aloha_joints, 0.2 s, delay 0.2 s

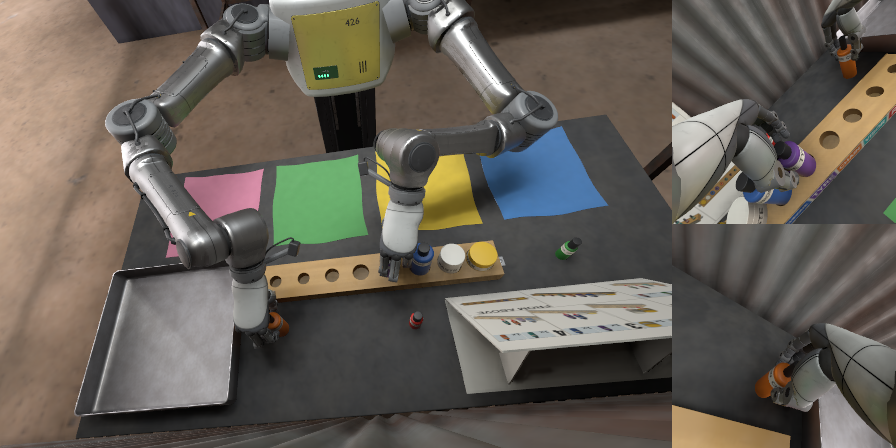R joints 82 51 -73 72 -116 64 -127, 788 -215 69, 0 0 -100, 98 -17 0, 28, tips 15 26 134, 26 71 136, 7 69 135, -11 47 60. L joints 65 38 -52 110 45 -88 59, 685 53 106, 1 -1 -100, -97 26 -1, 55, tips 13 -15 134, 26 -86 136, 7 -86 135, -11 -44 71. Torso joints 637. Base. Camera 964 -6 759, -50 -7 -86, 7 99 -12
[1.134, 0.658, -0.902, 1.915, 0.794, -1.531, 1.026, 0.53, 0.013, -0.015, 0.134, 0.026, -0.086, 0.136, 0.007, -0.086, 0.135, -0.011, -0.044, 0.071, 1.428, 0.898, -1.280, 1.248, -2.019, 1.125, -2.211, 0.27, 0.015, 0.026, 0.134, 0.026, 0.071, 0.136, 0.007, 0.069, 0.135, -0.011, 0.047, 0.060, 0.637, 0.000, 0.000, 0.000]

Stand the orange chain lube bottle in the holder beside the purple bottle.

[1.210, 0.688, -0.853, 1.916, 0.893, -1.589, 1.009, 0.53, 0.012, -0.015, 0.134, 0.026, -0.086, 0.136, 0.007, -0.085, 0.135, -0.011, -0.044, 0.070, 1.426, 0.898, -1.281, 1.249, -2.021, 1.124, -2.209, 0.12, 0.016, 0.044, 0.130, 0.024, 0.060, 0.133, 0.007, 0.062, 0.132, -0.011, 0.046, 0.061, 0.639, 0.000, 0.000, 0.000]
